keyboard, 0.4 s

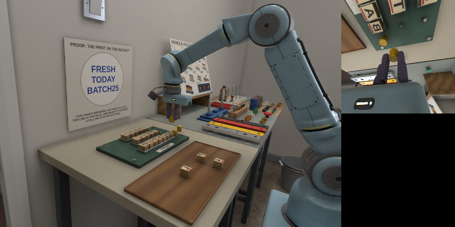R 14 208 767, 1 100 0, -84 0 54, 19. Camera 291, 2 25 97, 100 -8 0

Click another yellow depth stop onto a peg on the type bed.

> a35 f5 s16 x2
